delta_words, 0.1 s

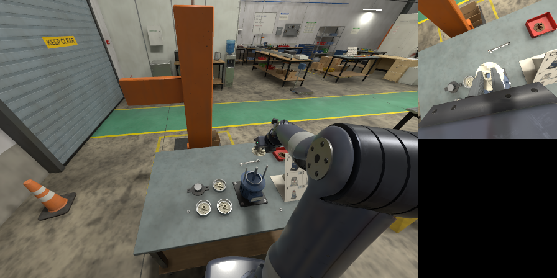R 260 465 532, -6 82 57, 100 0 9, 19. Base. Camera 1580, 0 61 79, 100 0 0

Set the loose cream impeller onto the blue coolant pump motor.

R left 1 down 26 near 21 ccw 2 close 18
